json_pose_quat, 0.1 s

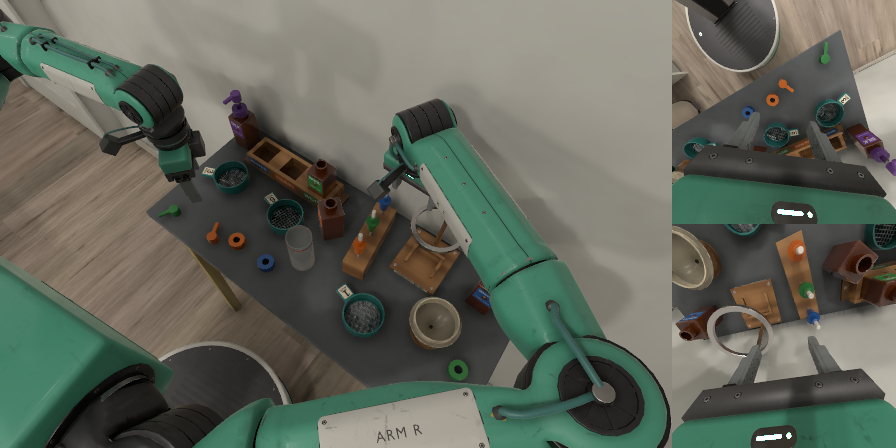R 620 -312 1005, 20 -3 -98, 17 98 1, 69. L 437 77 1004, -1 0 -100, 73 69 0, 70. Base. Camera 175 -392 1617, 44 25 -86, 49 -87 0
{"right": {"position": [0.620, -0.312, 1.005], "rotation": [0.101, 0.087, 0.991, -0.005], "gripper": 0.069}, "left": {"position": [0.437, 0.077, 1.004], "rotation": [0.004, -0.397, -0.918, 0.000], "gripper": 0.070}, "base": [0.000, 0.000, 0.000]}

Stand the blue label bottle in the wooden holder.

{"right": {"position": [0.611, -0.372, 1.011], "rotation": [0.073, 0.095, 0.993, -0.009]}}
